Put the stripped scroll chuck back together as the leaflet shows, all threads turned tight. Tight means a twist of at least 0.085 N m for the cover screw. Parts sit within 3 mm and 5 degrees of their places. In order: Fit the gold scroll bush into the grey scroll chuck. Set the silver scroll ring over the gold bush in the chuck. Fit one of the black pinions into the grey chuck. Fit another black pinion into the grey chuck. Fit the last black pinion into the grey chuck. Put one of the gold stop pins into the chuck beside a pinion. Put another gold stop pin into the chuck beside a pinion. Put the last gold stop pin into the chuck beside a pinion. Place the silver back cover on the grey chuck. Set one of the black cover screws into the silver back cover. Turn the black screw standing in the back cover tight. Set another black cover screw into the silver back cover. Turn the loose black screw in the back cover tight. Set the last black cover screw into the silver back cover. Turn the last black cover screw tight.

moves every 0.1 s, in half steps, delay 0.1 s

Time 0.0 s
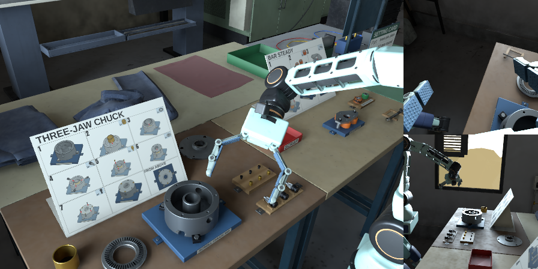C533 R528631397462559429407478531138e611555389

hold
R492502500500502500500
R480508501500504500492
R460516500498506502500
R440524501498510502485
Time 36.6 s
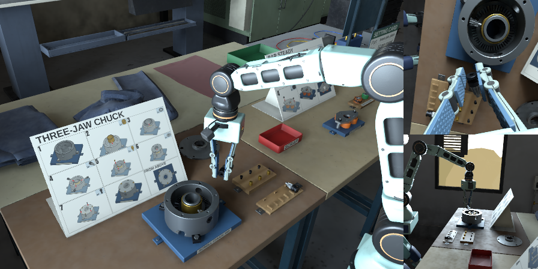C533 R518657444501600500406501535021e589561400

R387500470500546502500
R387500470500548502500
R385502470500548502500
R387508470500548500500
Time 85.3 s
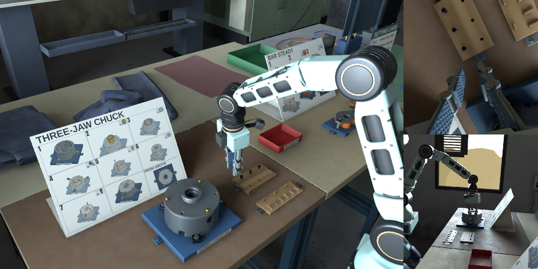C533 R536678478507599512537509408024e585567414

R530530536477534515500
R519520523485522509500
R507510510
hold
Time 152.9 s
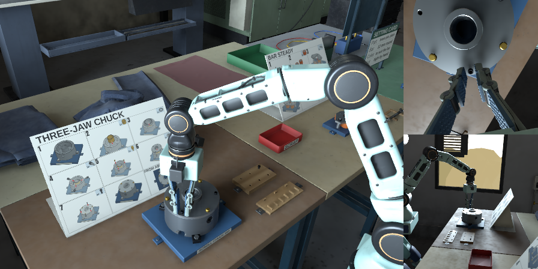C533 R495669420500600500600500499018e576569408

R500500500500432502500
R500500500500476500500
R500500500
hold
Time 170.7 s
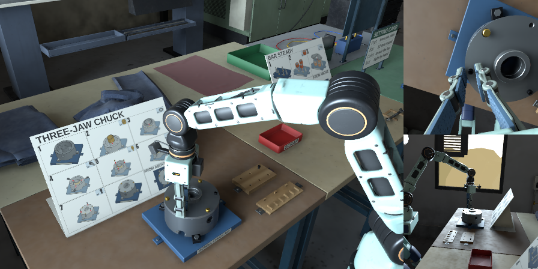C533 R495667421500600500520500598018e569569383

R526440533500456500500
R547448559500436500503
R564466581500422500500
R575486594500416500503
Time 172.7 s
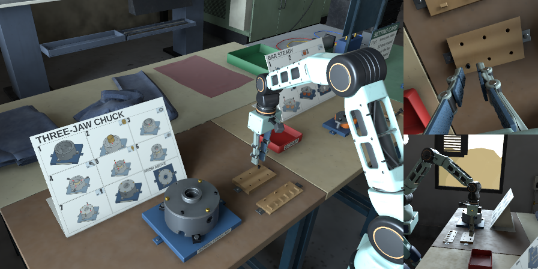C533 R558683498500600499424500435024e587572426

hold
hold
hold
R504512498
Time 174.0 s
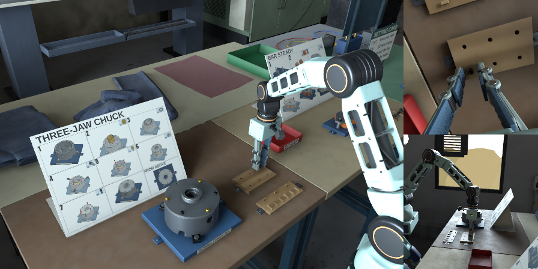C533 R559689498500600500425500434024e586574428

hold
hold
hold
hold
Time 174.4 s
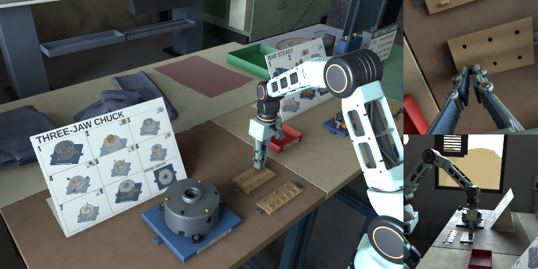C533 R559689498500600500425500434008e586574428

hold
R500480500
R498460498500496500500
R487446489500472500500
R471442480500442500500
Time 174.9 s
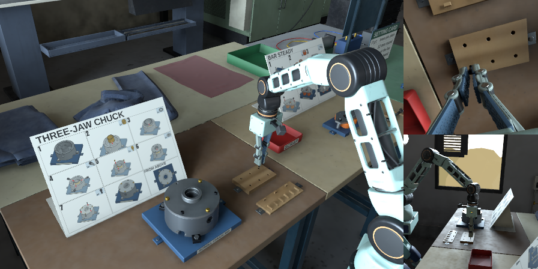C533 R558684498500600500427500432008e587572427

R457432474500418500500
R452426467500404500500
R444430461500400500500
R436442457500398500500
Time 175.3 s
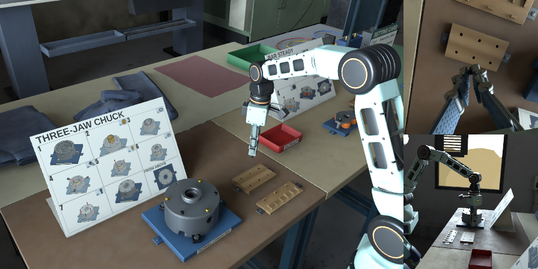C533 R547667490500600501491501400008e591567420

R432460454498398500500
R428474452498396500500
R425486450500398502500
R419494444500396502500
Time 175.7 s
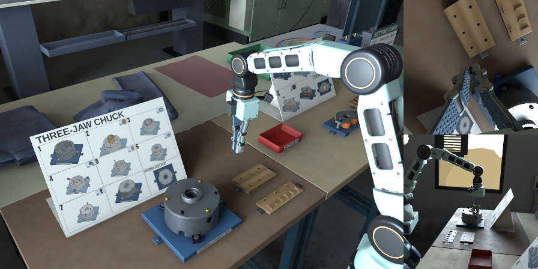C533 R532660480500600500564500423008e590567418

R417498444500398502500e474508497
R417500442500398502500
R417500442500398502500
R419500444500398500500
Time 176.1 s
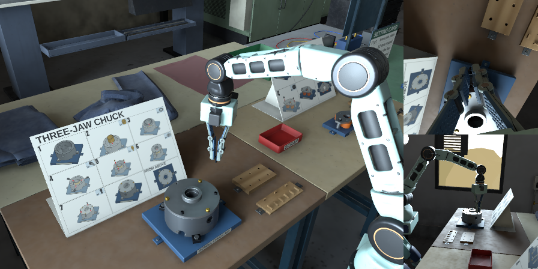C533 R514660467500600500599500489008e584569418

R419502446500398500500
R423504448500400502500
R430506452500410502500
R438508457500422502500
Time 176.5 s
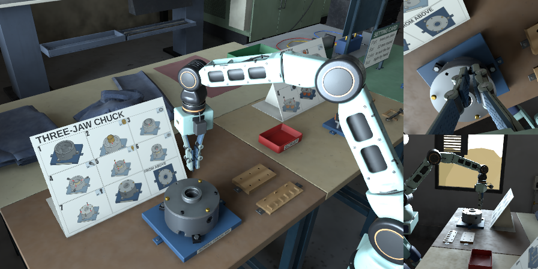C533 R497661456501600500581499558008e576575421

R450512465500438502500
R463514474500458502500
R481508487500478502500
hold
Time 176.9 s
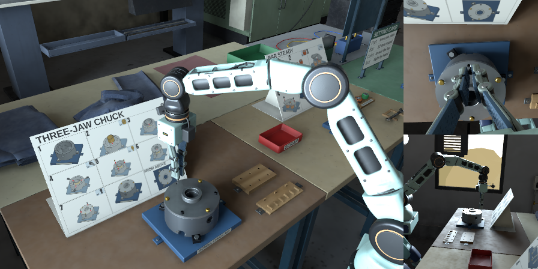C533 R489663450500600500557500582008e571578422

hold
hold
R500502500502500504500
R502500500504500506500
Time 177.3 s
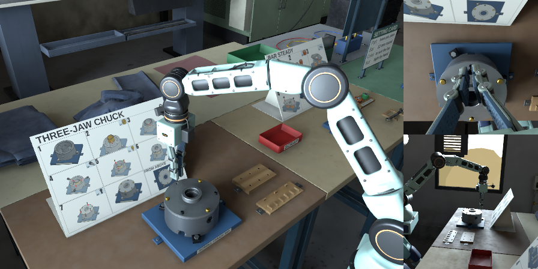C533 R489663450499600500557500582008e571578422

R502498500506500508500
R502498502507500510500
R502500502507500510500
R502498500506500508500
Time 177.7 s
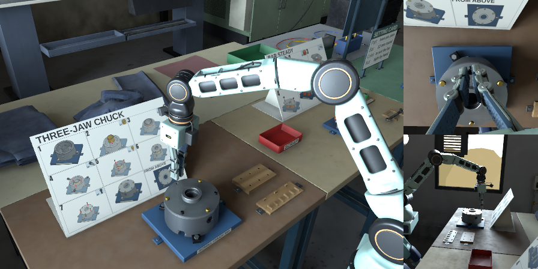C533 R489663450492599506557500582008e576574420

R502500500506500508500
R500500500506500508500
R502498500508500508500
R502498500508500508500
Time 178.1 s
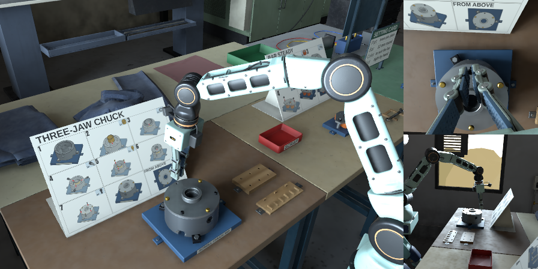C533 R490663450486598510556500583008e580570417

R502500500505500510500
R500500500506500508500
R500502500504500504500
R500506500
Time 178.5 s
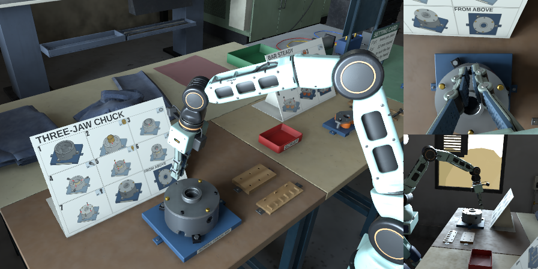C533 R490663450480597514556500583008e583568415

R500510500
R500508500
R500508500
R500508500
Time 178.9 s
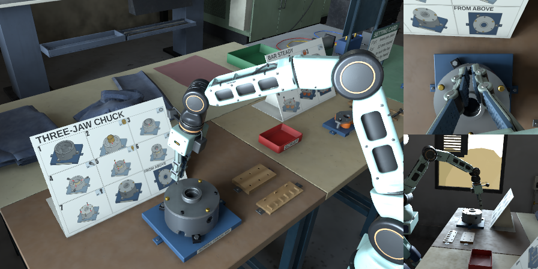C533 R490665450480597514556500583008e583568415

R500508500
R500508500
hold
hold
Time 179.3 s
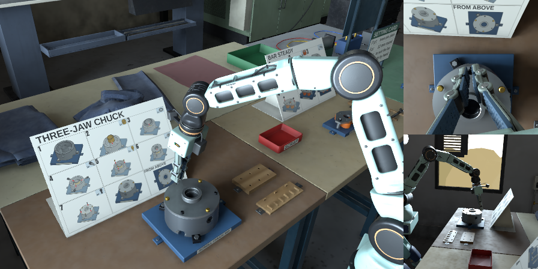C533 R490666450480597514556500583008e582569415

R500504500500500500510
hold
hold
hold
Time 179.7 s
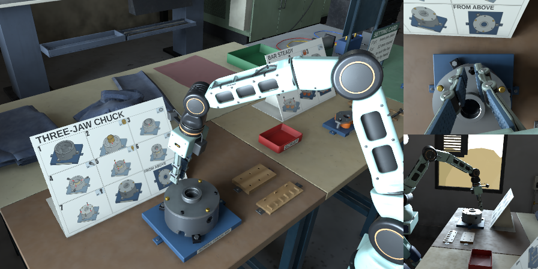C533 R490666450480597514556500583018e582569415

hold
hold
hold
hold
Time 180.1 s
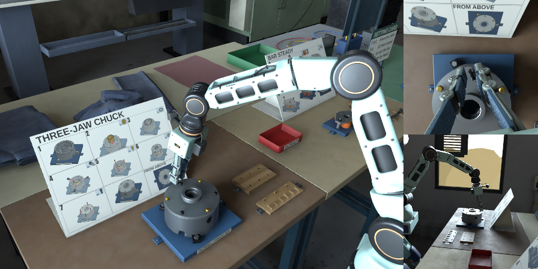C533 R490666450480597514556500583018e582569415

R500484500498500498500
R498472500496498496503
R498482500489492483500
R496502500481486473500
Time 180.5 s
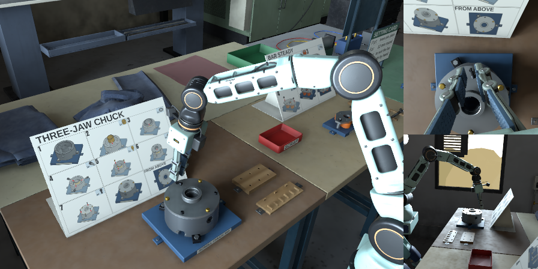C533 R490662450483598512555500583020e582569415

R494512502483486473500
R498510500487490479500
hold
R500504500498498496500
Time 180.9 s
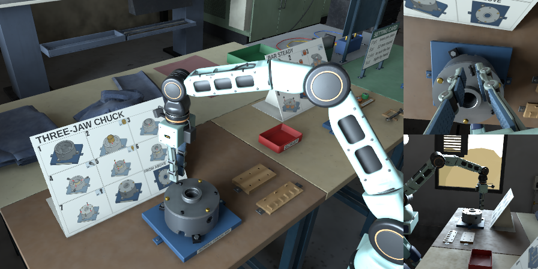C533 R489664451499600500548500588021e572578423

hold
hold
R500508500
R498514500
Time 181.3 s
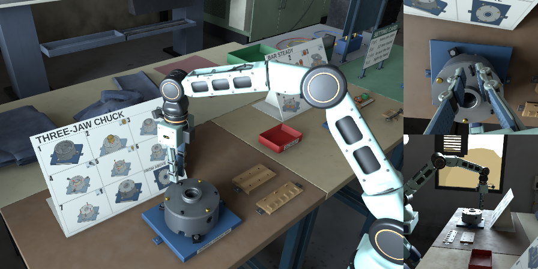C533 R489664451500600500548500588021e571579424

R498518500
R500518500
R500512500
hold
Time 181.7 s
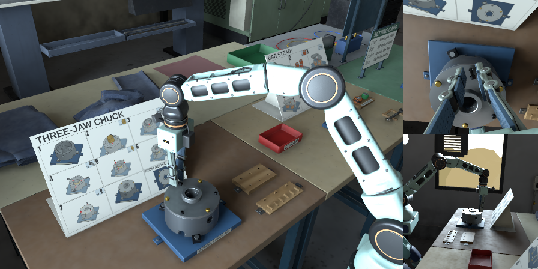C533 R489668451500600500548500588021e570580424

hold
R500500500500500500479
hold
hold
hold
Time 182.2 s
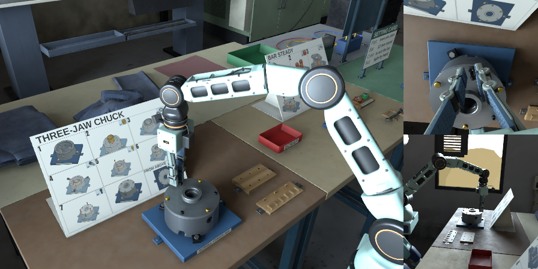C533 R489668451500600500548500588008e570580424

hold
hold
R500502500
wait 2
R500494500500510500500
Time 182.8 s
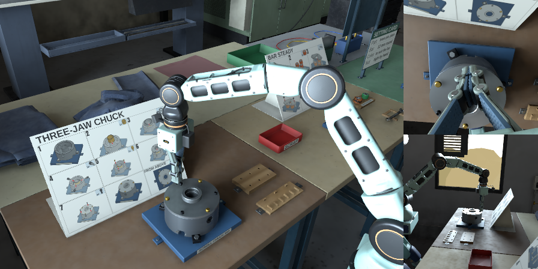C533 R489668450500600500548500588000e570580424

R502486498500522500500
R504482496500548500500
R506486496500574500506
R504492498500592500500
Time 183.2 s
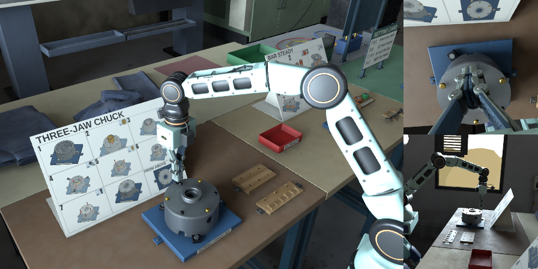C533 R490665450500600500569500572000e571579422

R504496498500602500508
R504498496500606498500
R504498496500606498504
R504500498500604500500
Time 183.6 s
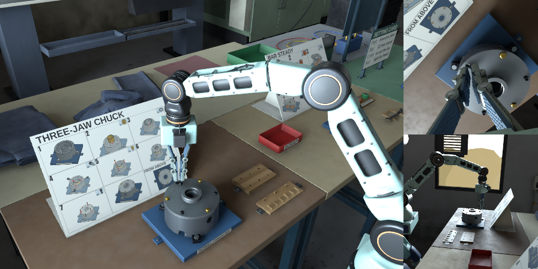C533 R490664449500600500600500505008e570576418

R504500498500604500503
R504498496500606498500
R504500496498608498503
R504500498500606500500
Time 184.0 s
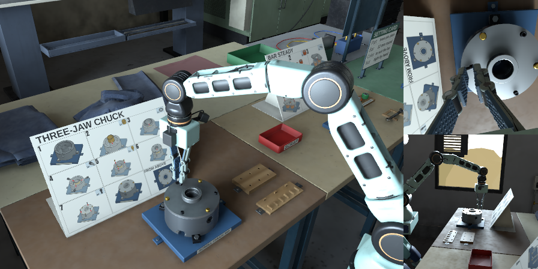C533 R491664449500600500574500433014e569575413

R506500498500606500503
R504500496500604498500
R504500498500600498500
R502500498500588500500
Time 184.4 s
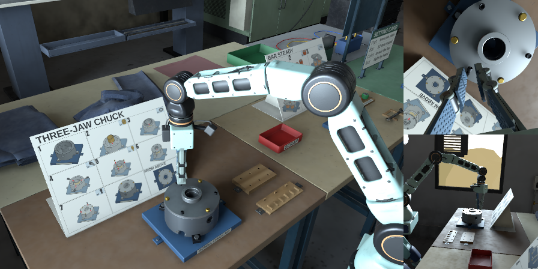C533 R492664448500600500504500400018e568574409

R502498498500570500500
R502498498500548500500
R502500498500526500503
R502500500500510500500
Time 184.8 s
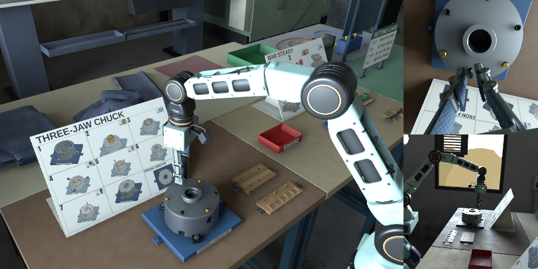C533 R493664448500600500458500409020e568573406

hold
hold
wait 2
R502504500500506500500
R504506500500510500500
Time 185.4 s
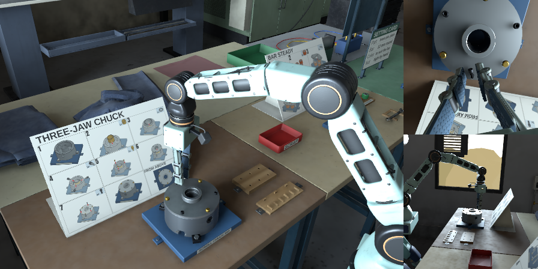C533 R493664448500600500457500410021e568573406

R502510500500508500500
R502512500500506500500
R502516500
R500516500
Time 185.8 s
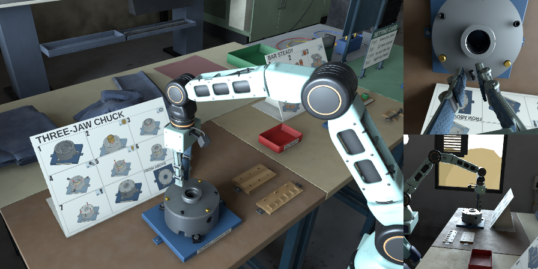C533 R494666448500600500452500412021e567574406

R500516500
R500516500
R500510500
hold
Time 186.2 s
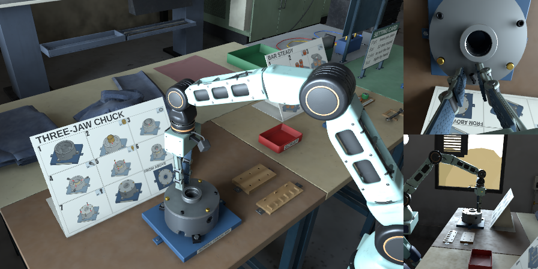C533 R494669448500600500452500412021e567574406

hold
R500502500
R500500500498500500479
hold
R500500500500500500500
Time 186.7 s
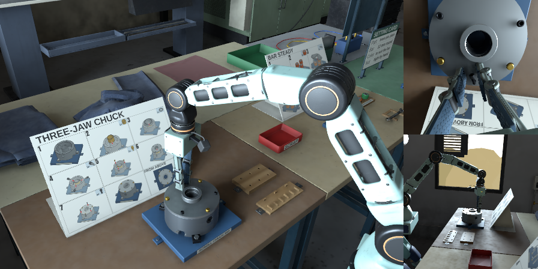C533 R494669448500600500452500412019e567574406

hold
hold
hold
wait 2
R500480500
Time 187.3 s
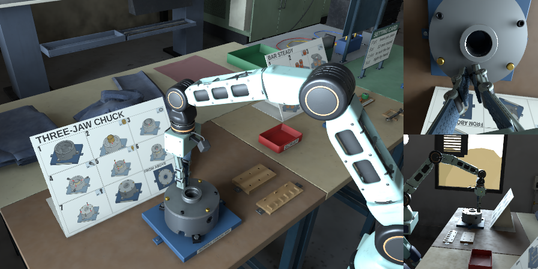C533 R494669448500600500452500412009e567574406

R500464500496504500500
R500472502482518499500
R500492504466534498500
R498502506454542498500
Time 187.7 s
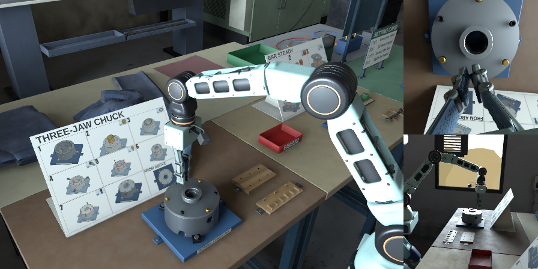C533 R494664448500600495447496415009e567574408

R500500504450546497500
R500500506448550497500
R498500508448550497500
R498502508448550497500
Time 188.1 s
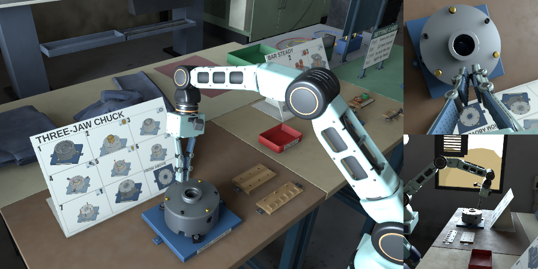C533 R494664449495592462422472444009e564583421

R498502506450550497500
R500502504450550497500
R500500504450550499500e522514539
R498502504450550497500
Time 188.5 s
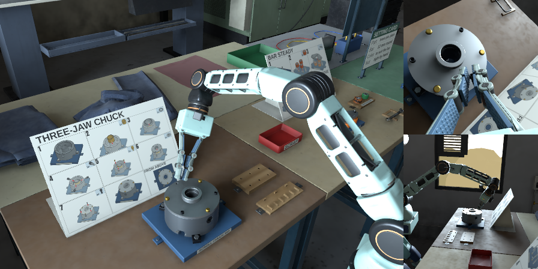C533 R493665450477573435408462489009e567590434

R498500506450550497500
R498500506450550497500
R498502506450550497500
R498502506450550497500
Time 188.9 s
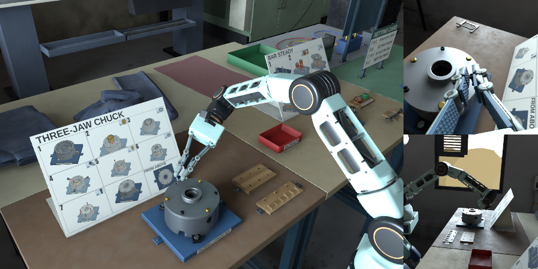C533 R493665451451547426413468537009e573591440

R498502508452548497500
R500502506456542498500
R500502504464534498500
R500502504476524499500
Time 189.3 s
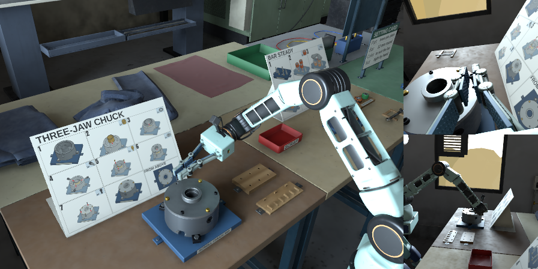C533 R492665452425520437435493575009e580590444

R500500502488514497500
R500500502494506498500
hold
hold
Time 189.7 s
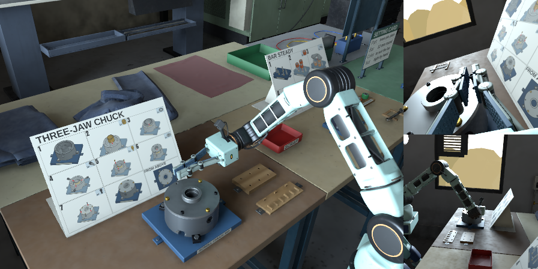C533 R492665453419516443442500582009e581589444

hold
R500504498
R498508496
R498508494
